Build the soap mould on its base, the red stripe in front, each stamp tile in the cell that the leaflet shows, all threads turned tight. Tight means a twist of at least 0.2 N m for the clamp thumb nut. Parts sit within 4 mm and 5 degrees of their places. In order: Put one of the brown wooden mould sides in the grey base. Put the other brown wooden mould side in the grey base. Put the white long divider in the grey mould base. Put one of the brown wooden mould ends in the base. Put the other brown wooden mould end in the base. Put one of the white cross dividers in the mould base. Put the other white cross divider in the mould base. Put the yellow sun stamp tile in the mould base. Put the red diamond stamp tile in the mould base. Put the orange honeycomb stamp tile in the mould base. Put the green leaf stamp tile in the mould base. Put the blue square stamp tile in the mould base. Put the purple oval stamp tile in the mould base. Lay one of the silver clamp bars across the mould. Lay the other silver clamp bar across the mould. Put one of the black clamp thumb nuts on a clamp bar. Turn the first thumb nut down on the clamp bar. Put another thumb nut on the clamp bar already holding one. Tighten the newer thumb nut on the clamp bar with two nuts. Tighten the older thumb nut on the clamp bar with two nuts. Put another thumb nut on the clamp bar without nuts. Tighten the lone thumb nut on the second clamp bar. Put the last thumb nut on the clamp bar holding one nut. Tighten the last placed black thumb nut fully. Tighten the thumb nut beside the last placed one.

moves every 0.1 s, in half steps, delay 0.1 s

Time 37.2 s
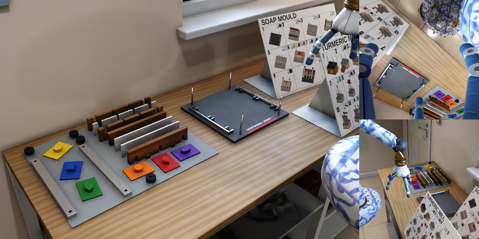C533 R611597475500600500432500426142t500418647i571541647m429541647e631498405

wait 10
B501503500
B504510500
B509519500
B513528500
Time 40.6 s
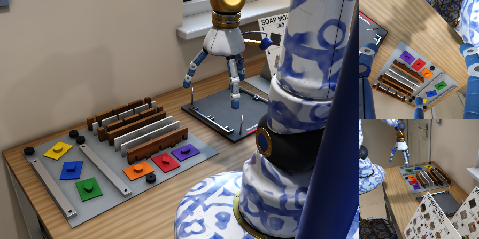C533 R526597440500600500432500426142t500418647i571541647m429541647e546498370

hold
R490508503500510500500t500504500i497498500m503498500
R478518504500520500500t500509500i492495500m508495500
R463530508500534500500t500512500i490494500m510494500
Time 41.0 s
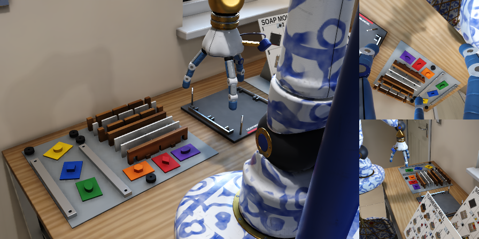C533 R525598440500600500429500430142t500421647i569539647m431540647e546498371

R449540511500546500500t500510500i491495500m509495500
R437550514500556500500t500507500i491495500m509495500
R431556517500562500500t500505500i491495500m509495500
R427558517502564502500t500505500i491495500m509495500
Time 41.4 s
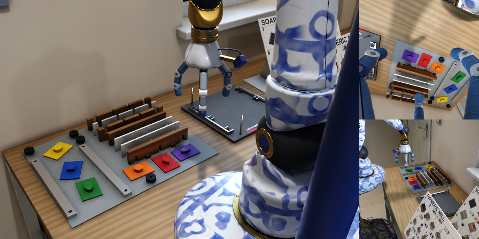C533 R514608443501600500409501458115t500433647i556532647m444532647e542499380

R427560515502564502500t500506500i491495500m509495500
R427558515502564502500t500507500i491495500m509495500
R427558517500566502500t500508500i491495500m509495500
R427558517500566502500t500508500i490494500m510494500
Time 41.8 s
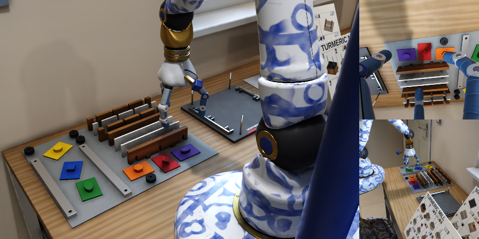C533 R499620446501600500400501504093t500441647i545526647m455526647e532503393

R427558517502566502500t500508500i490494500m510494500
R427558515502564502500t500508500i490494500m510494500
R429558515502564502500t500508500i489494500m511494500
R435554514502560500500t500511500i489494500m511494500
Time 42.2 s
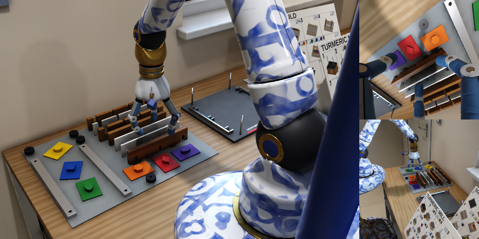C533 R483632449500600500413501550068t500451647i534519647m466520647e519511403

R441546514502552502500t500512499i490494499m510494499
R455534511500540502500t500513499i495497499m505497499
R471524509500526502500t500513500i497498500m503498500
R486512505502514502500t500502500i496498499m504498499
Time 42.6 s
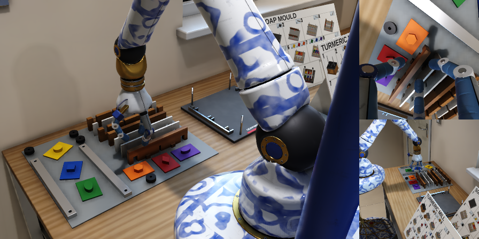C533 R473641452501600499433501575044t500464646i524514647m476514647e507519407

Rt500510496i483490493m517490493
R500498500500500500500t500504500i499500500m501500500
Rt500508499i494497498m506497498
R500500500t500513495i488493493m512493493
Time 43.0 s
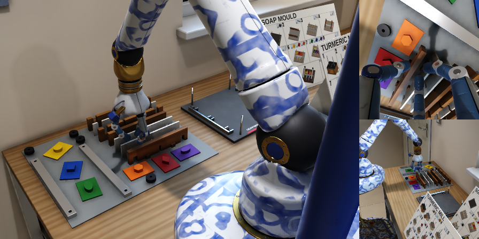C533 R471642452500600500438500579025t500475645i516509644m484509644e505520408

Rt500499501i506503502m494503502
hold
hold
hold
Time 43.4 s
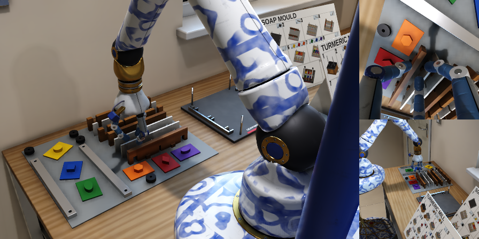C533 R471642452500600500438500578029t500476646i519511646m481511646e505521408

hold
R498512500t500501500i499500500m501500500
R496524500t500503499i496498499m504498499
R496530502t500501500i499499500m501499500
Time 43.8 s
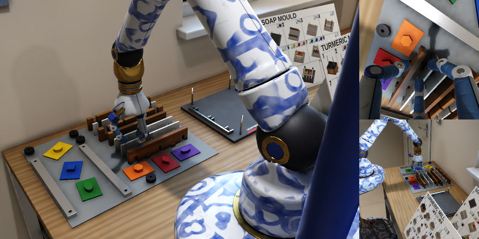C533 R471644452500600500438500578033t500475646i521513646m479513646e504521408

R498530502t500503499i496497499m504497499
R500530500t500500501i501500501m499500501
R500526500
R502518498
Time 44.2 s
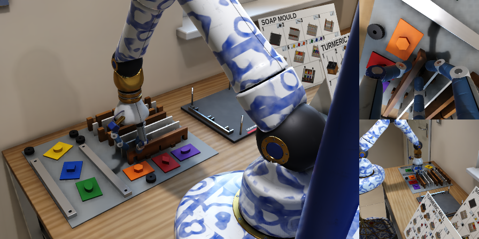C533 R471651452500600500438501578028t500477646i519511646m481511646e502525411

R502508498t500499500i501501500m499501500
hold
hold
R500500500t500503500i497498500m503498500
Rt500509500i492496500m508496500
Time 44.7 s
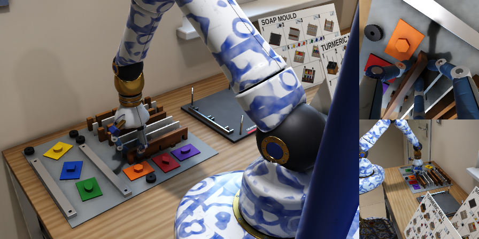C533 R471652452500600500438500578031t500476647i521512647m479512647e501526412

Rt500505499i496498499m504498499
Rt500513495i484491492m516491492
Rt500504500i497498500m503498500
Rt500498501i503501502
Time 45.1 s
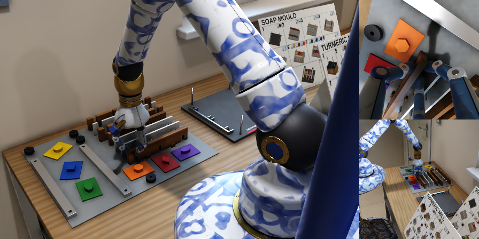C533 R471652452500600500438500578015t500483646i513508645m487508645e501526412

Rt500505497i498496498m502496498
Rt500517490i482487487m518488487
Rt500527484i470482475m528482476
Rt500527482i474483477m525483477
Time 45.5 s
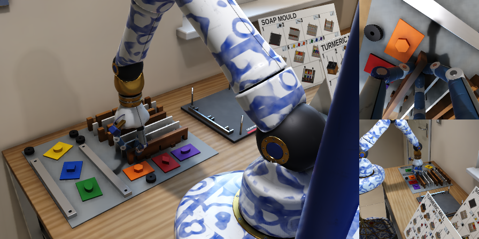C533 R471652452500600500438500578008t500484646i508507643m493507643e501526412

Rt500528482i475483477m524483477
hold
Rt500527483
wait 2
R505500493
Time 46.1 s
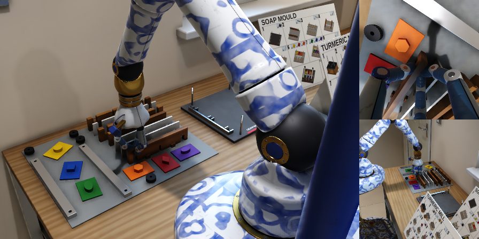C533 R471652452500600500438500578005t500485645i505507642m495507642e501526412

R511500487
R516498478
R523500472m524481477
R527500467
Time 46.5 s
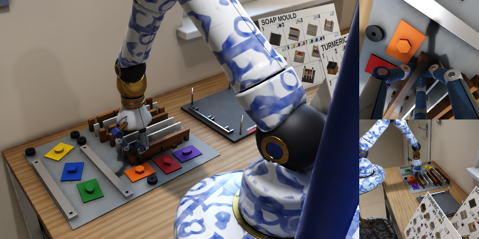C533 R473652449500600500438500578005t500486645i505508642m495508642e502525411

R529500465
R529500465
R529498465
R529498465
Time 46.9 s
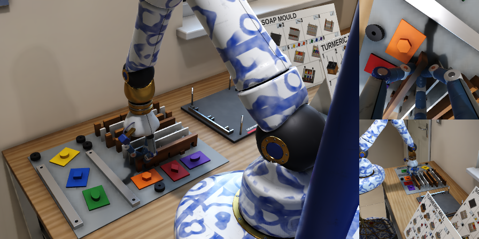C533 R478652443500600500438499578005t500486645i505508642m495507642e504521408

R527500467i476481477
R522500474
R516500480
hold
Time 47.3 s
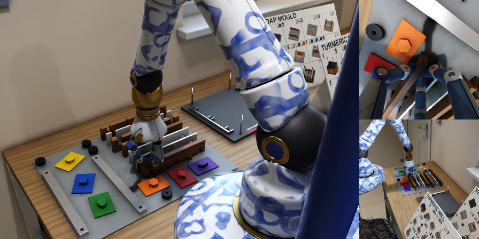C533 R483652437500600500438500579005t500485645i505508642m495507642e506518406

R500500498
R498500502
hold
hold
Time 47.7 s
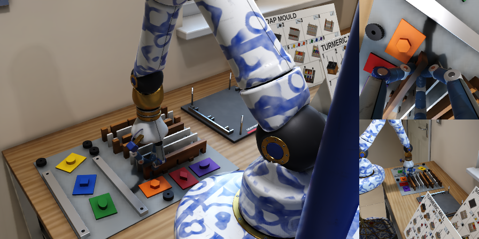C533 R483653436500600500438500578005t500485645i505507642m495507642e507518406

hold
hold
hold
Rt500525484i477483479m523483479
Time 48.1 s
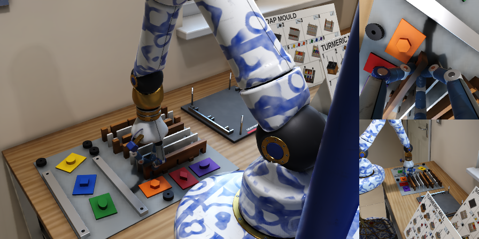C533 R483652436500600500438500578005t500485645i505507642m495507642e507518406

Rt500513493i488491491m512491491
Rt500499500i499500500m501500500
R500498500i501500500m499500500
Rt500499500i501501500m499501500
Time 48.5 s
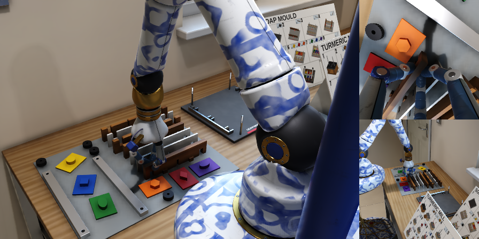C533 R483652436500600500438500578008t500483646i506508643m494508643e507518406

Rt500499499i501501499m499501499
Rt500498500i502501500m498501500
Rt500498500i502501500m498501500
hold
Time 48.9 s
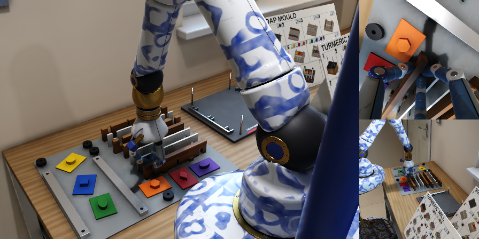C533 R483652436500600500438500578013t500481645i508509643m492509643e507518406

Rt500501500
hold
R500490500
R500476500t500501500i499499500m501499500
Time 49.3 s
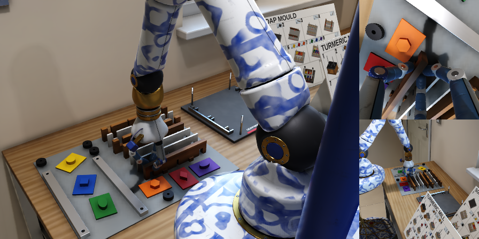C533 R483652436500600500438500578014t500482645i509510643m491510643e507518406

R500458502t500497500i506501501m494502501
R500440504t500495501i508502503m492502503
R496436524i509502503m491502503
R491446555t500497501i507501502m493501502
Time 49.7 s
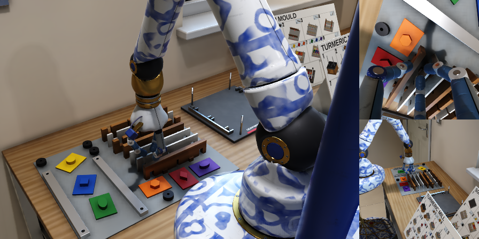C533 R483642437500600500438500578022t500478646i515511645m485511645e511513401

R488468584500502500500
R486490598i503501501
R486508602500502500500
R486520604500504500500
